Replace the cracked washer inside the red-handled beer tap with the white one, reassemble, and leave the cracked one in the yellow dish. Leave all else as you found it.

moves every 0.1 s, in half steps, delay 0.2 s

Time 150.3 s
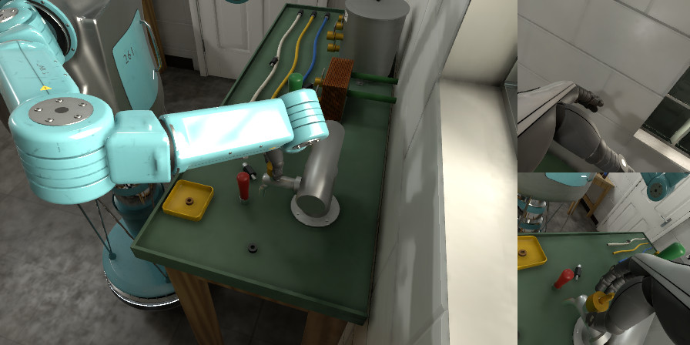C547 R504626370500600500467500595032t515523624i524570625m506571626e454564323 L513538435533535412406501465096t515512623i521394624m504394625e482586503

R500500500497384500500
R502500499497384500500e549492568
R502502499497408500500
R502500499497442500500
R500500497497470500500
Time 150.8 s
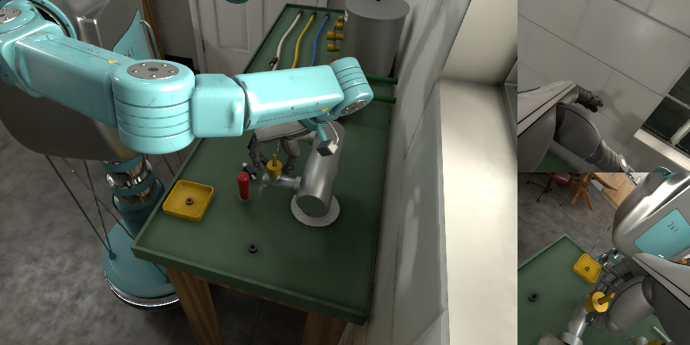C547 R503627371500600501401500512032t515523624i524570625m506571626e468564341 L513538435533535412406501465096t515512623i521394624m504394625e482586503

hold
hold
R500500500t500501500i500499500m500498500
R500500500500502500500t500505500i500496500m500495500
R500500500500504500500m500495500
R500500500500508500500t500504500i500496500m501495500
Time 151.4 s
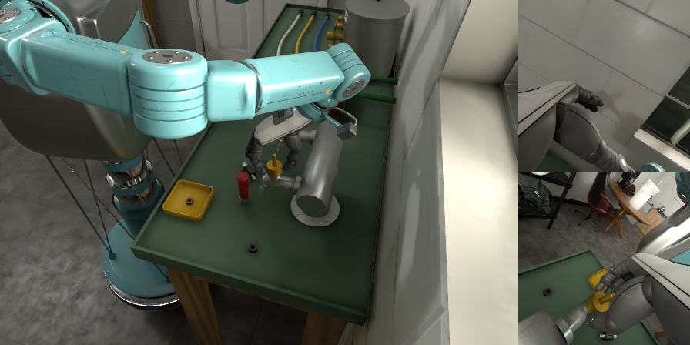C547 R503626370500600500400500498031t515524624i524570625m506570626e469564342 L513538435533535412406501465096t515512623i521394624m504394625e482586503

R499500498500516500500t500499500i500496500m501494500
R499500498500530500500i500498500m500499499
R500502500499564498500t501507498i499498499m500497498e483500472
R503502500500598497500t502515497i499497499m499494497
R502500499502616499500t502518495i498493498m499492497e448502431
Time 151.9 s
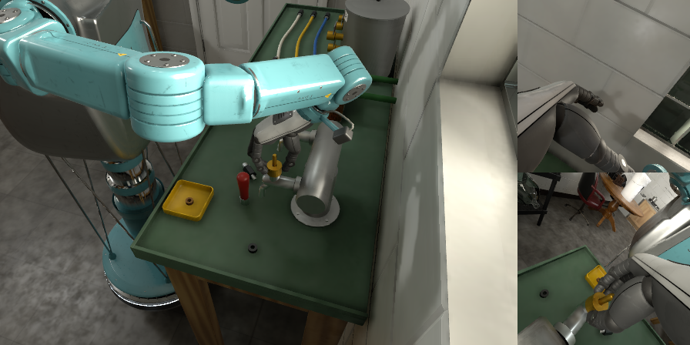C547 R503627370500600499403500526024t515526624i524565625m507565625e467564339 L513538435533535412406501466096t515512623i521394624m504394625e482586503

R499500498503620500500t501515496m499491497
R500500500500620500500t501515496i499491498e422492424
R500500500500620500500
R500500500502620499500
R500500500502616499500e414490446
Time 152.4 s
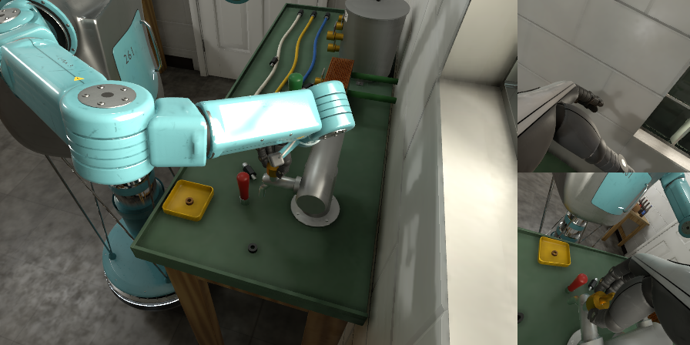C547 R503627370500600499479501598021t515528624i524565625m506565625e450563320 L513538435533535412406501466096t515512623i521394624m504394625e482586503

R500500500502600499500
R500500500502584499500
R500500500500576500500
R500500500500574500500
R500500500501572502500e484510492 Le500502500
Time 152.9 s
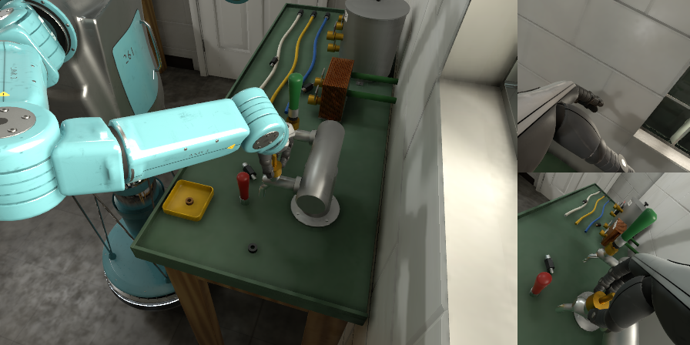C547 R503627370500600499563501577021t515528624i524565625m506564625e433561311 L513538435533535412406501466096t515512623i521394624m504394625e482586503

R500500500501572502500
R500500500500578500500
R500500500499586498500
R502500499499594498500
R502500499500604500500
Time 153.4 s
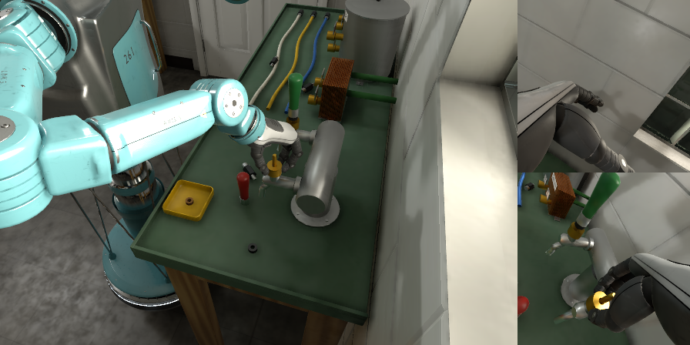C547 R503627370499600500597501526021t514528624i524564625m506565625e434562311 L513538435533535412406501465096t515512623i521394624m504394625e482586503

R502500499500614500500
R502500499500620500500
R502500499499620498500e591500573
R500500500498620501500e583486582
R500500500498620501500e571462586
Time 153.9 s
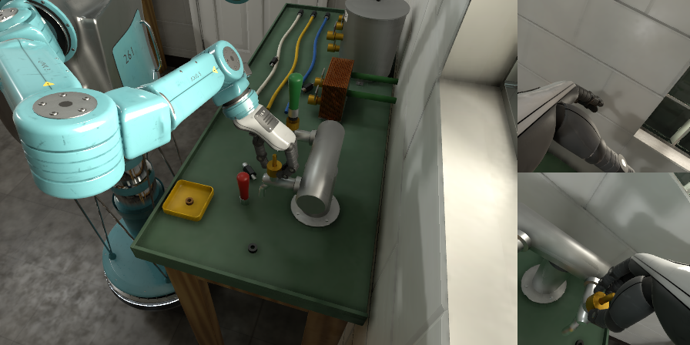C547 R503627370500600501573501432021t514528624i524564625m506564625e456563325 L513538435533535412406501465096t515512623i521394624m504394625e482586503

R500500500498620501500e557446585
R500498500500616500500e542458572
R500498500500576500500
R500498500499530498500
hold
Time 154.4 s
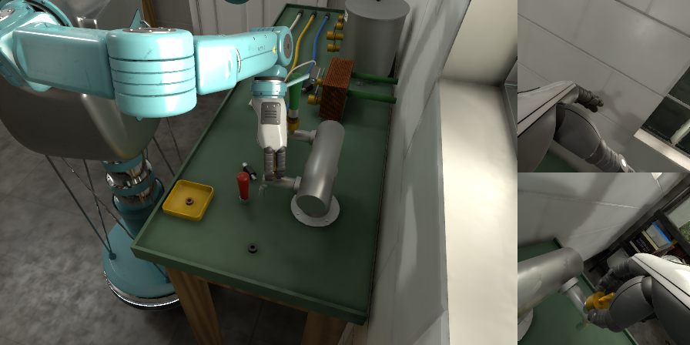C547 R503627370500600500473500404021t514528624i524564625m506564625e468554343 L513538435533535412406501465096t515512623i521394624m504394625e482586503

hold
R500500500501496502500t502513497i498494498m500494498
R500498500500494500500t501505499i499498499m500498499
R500498500500486500500t500499500i500501500m500501500
R500500500500470500500t500499500m500501500
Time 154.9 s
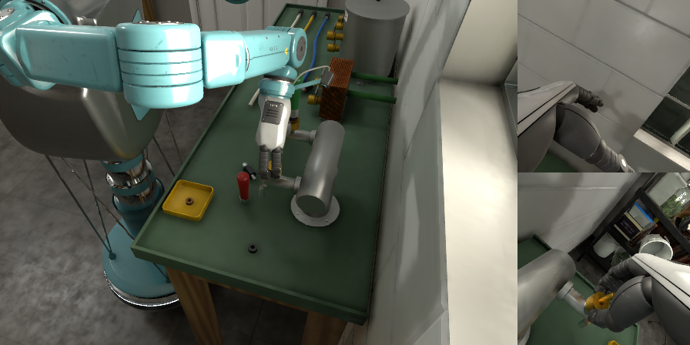C547 R503627370500600500471500404021t514528624i524564625m506564625e469554343 L513538435533535412406501465096t515512623i521394624m504394625e482586503

R502500499500436500500t499498500i500501500m500502500
R502500499500402500500t499498500i500502500m500502500e468478459
R499500498500388500500t499497500i500504500m500504500
R497500500500384500500t500497500m500503500
R498500501501384502500
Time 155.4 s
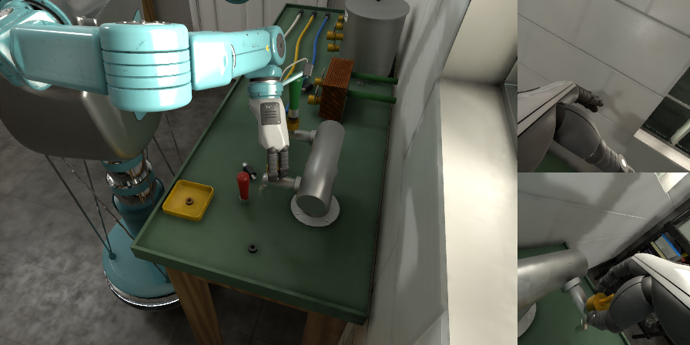C547 R504627370500600500528500404027t514525624i524567625m506567626e462551335 L513538435533535412406501466096t515512623i521394624m504394625e482586503

R500500500500384500500t501500500
R500500500500384500500e404542415
R500500500500386500500m501501500
R500500497502398499500
R500500497503412500500i500501500
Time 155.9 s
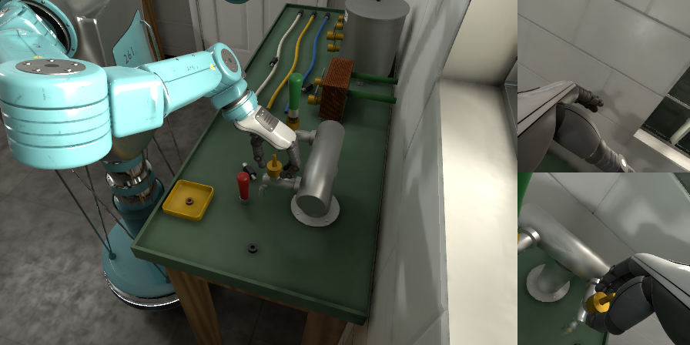C547 R503627371499600500598501479032t514523624i524570625m506570626e440557314 L513538435533535412406501466096t515512623i521394624m504394625e482586503

R502500499501418502500
R503500498500424500500
R503498498502430499500
R502500499500432500500e507512499
R500500500500428500500
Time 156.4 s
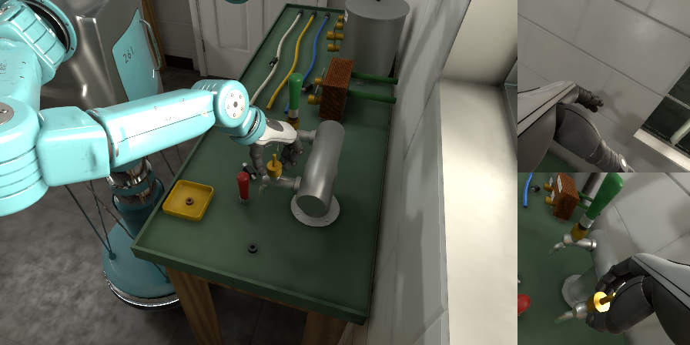C547 R503627370499600500580501560032t515523624i524571625m507571626e432559310 L513538435533535412406501465096t515512623i521394624m504394625e482586503

R500500500500424500500
R501498502502422499500
R498500501500408500500
R498502501500392500500
R501502502500384500500e587506558
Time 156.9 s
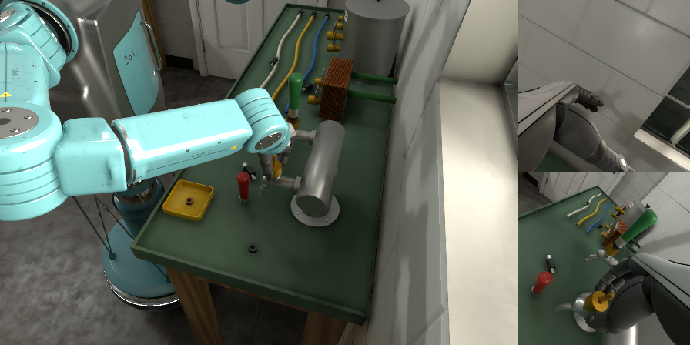C547 R503627370500600499529501596032t515523624i524571625m507571626e441563314 L513538435533535412406501465096t515512623i521394624m504394625e482586502

R501500502500384500500
R500498503500384500500
R498502501497382500500e574500577
R500502500497382500500
R502500499497386500500e548492567
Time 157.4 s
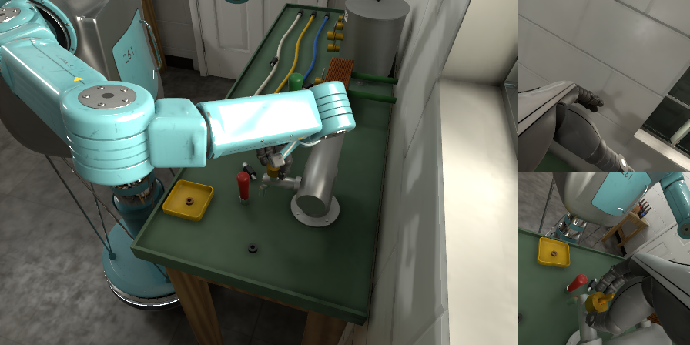C547 R503627371500600501431499572032t515523624i524571625m507571626e462565331 L513538435533535412406501465096t515512623i521394624m504394625e482586503

R500500497497410500500
R500498497497440500500
R499500498499470498500
R500500500499490498500
hold
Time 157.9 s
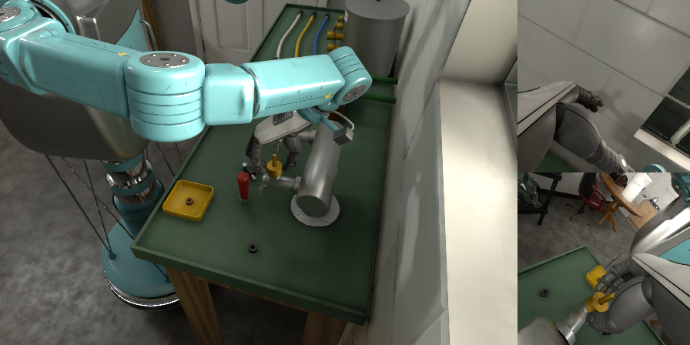C547 R503627370500600500400500500032t515523624i524571625m507571626e469564342 L513538435533535412406501465096t515512623i521394624m504394625e482586503

hold
Rt500505500i500496500m500495500
R500500500500502500500i500495500m500494500
R500500500500504500500t500505500i500495500m500494500
R500500500500506500500t501500500i500495500m500494500
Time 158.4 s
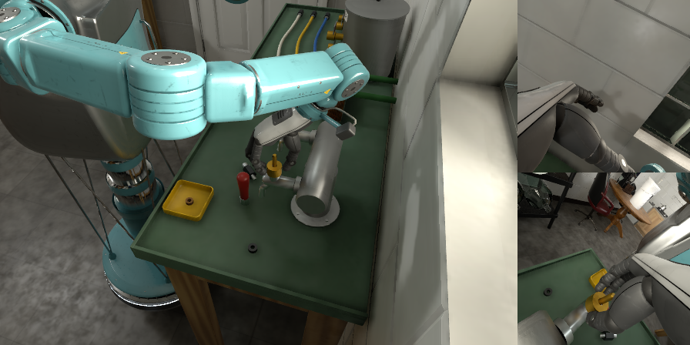C547 R503627370500600500400500499026t515526625i524568625m507567626e469564342 L513538435533535412406501465096t515512623i521394624m504394625e482586503

R500502500500514500500i500497500m500499499
R502502499500530500500t501507498i499497499m500496498
R502502499500566500500t501515496i499496498m499494497e483502472
R500500500500600500500t501519495i498493498m499491497
R500500500500616500500m499491497e445500431
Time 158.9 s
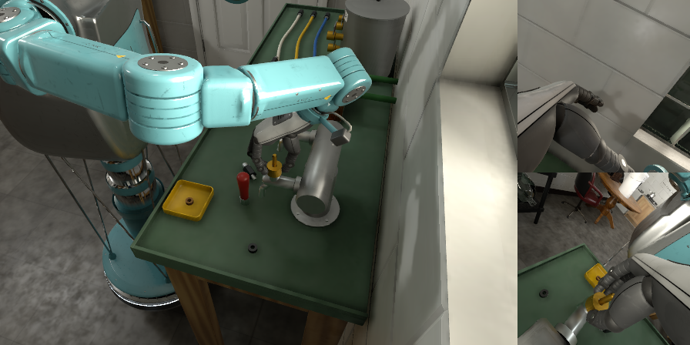C547 R503627370500600499407501536022t515528624i524565625m506566625e467564339 L513538435533535412406501465096t515512623i521394624m504394625e482586503

R500500500502618499500t502516496
R500500500502620499500e425494424
R500500500500620500500
R500500500500620500500
R502500499502616499500e419488449
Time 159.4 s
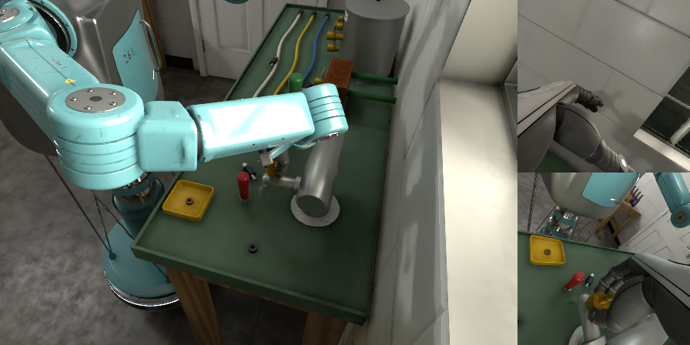C547 R503627370500600499479501598021t515528624i524565625m506565625e449564320 L513538435533535412406501466096t515512623i521394624m504394625e482586503

R502500499502600499500
R502500499502584499500
R502500499500576500500
R500500500500574500500
R501500502500574500500e484508492 Le501500502
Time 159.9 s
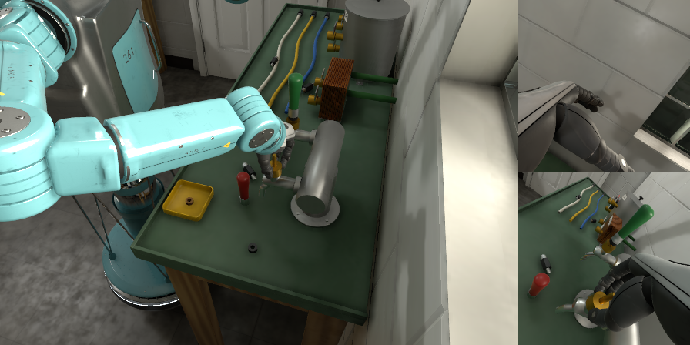C547 R503627370499600499568501573021t515529624i524565625m506565625e433561311 L513538435533535412406501466096t515512623i521394624m504394625e482586503

R501500502500574500500e491524495
R502502499500578500500
R502500499502586499500
R502500499502592499500
R502500499500604500500
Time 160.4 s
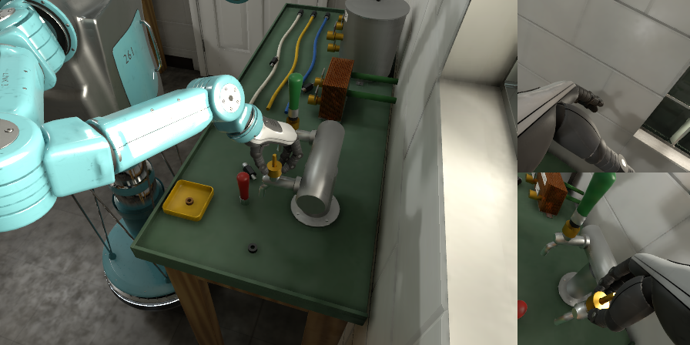C547 R503627370499600500599501517021t515529624i524565625m506565626e434564310 L513538435533535412406501465096t515512623i521394624m504394625e482586503

R502500499500614500500e593490556
R502500499500620500500t500516495i499492497
R502500499500620500500
R502502499498620501500e582494578
R500502500498620501500e572460584
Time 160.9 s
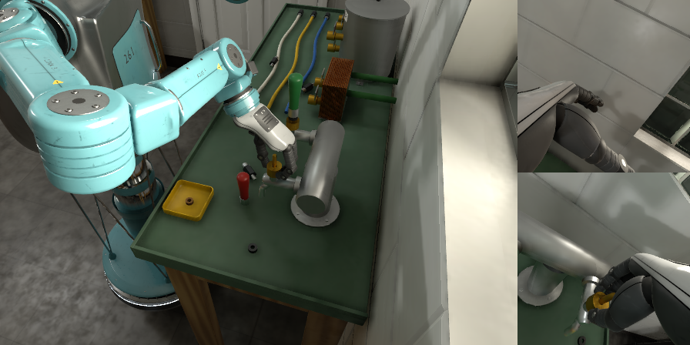C547 R503627370500600501556501417021t513528624i524564625m506565625e455564325 L513538435533535412406501465096t515512623i521394624m504394625e482586503

R499500498498620501500e557442585
R499500498498616501500e540450573
R499498498499576498500
R499498498499528498500t503516496
R499500498500504500500
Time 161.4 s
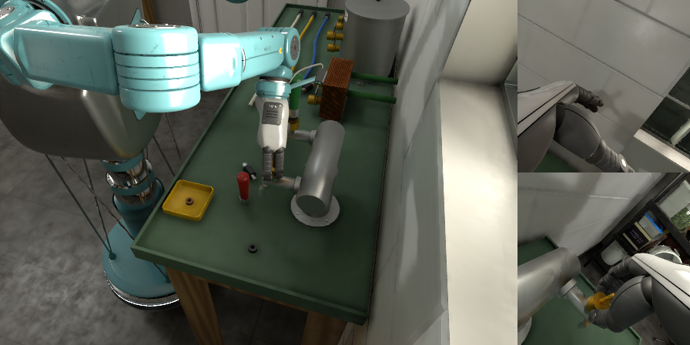C547 R504627370501600500471500404021t513528624i524564625m506565626e469554343 L513538435533535412406501465096t515512623i521394624m504394625e481586503

hold
Rt503513497i499495499m500493498
R500500500500498500500t501505499i500498500m500497499
R500500500500496500500t499500500i500501500m500501500
R500500500500486500500t499499500m500501500
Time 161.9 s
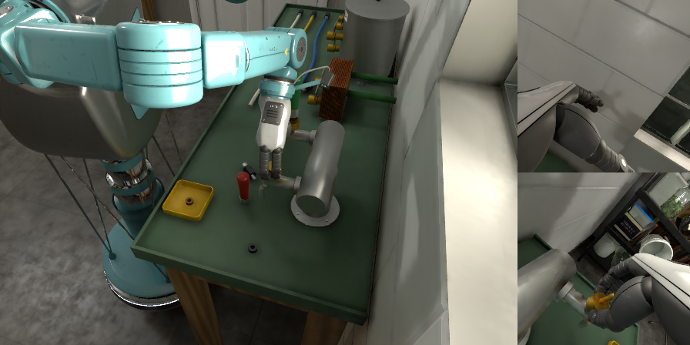C547 R503627370500600500471500404022t514528624i524564625m506565626e469554343 L513538435533535412406501465096t515512623i521394624m504394625e481586503

R500500500500472500500t500498500i500502500m500502500
R499500498500440500500t500498500i500502500m500502500e485480481
R499500498500406500500t500497500i500503500m500504500
R500498500500388500500i500502500
R500500500500384500500e444490432
